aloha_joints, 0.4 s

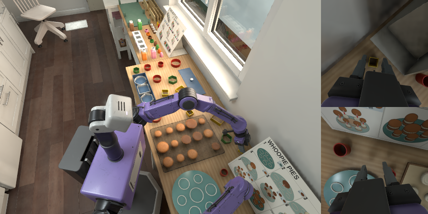R joints 105 4 61 60 -40 -76 19, 620 10 903, 12 14 -98, 77 -64 1, 46. L joints 124 14 4 68 21 -37 -35, 709 283 906, 45 -21 -87, -42 -91 0, 46. Torso joints 703. Base. Camera 288 -261 1928, -10 59 -80, 98 17 0
[2.156, 0.236, 0.077, 1.181, 0.358, -0.643, -0.605, 0.49, 1.838, 0.075, 1.060, 1.041, -0.702, -1.328, 0.324, 0.49, 0.703, 0.000, 0.000, 0.000]

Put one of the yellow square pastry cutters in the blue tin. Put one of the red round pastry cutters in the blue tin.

[2.153, 0.238, 0.079, 1.181, 0.358, -0.636, -0.610, 0.49, 1.856, 0.078, 1.066, 1.044, -0.686, -1.348, 0.330, 0.49, 0.703, 0.000, 0.000, 0.000]
